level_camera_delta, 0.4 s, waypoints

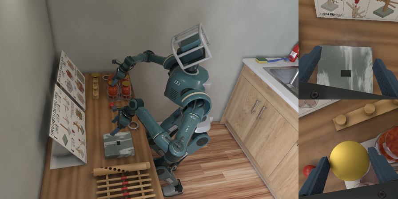R -171 934 1356, -55 84 -2, -5 -1 100, 63. L -106 897 857, -55 83 -2, -5 -1 100, 85. Base. Camera 1082, 6 62 78, 99 -10 0

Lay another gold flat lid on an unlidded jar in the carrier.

R500510500500500500497 L500500500 B500500500
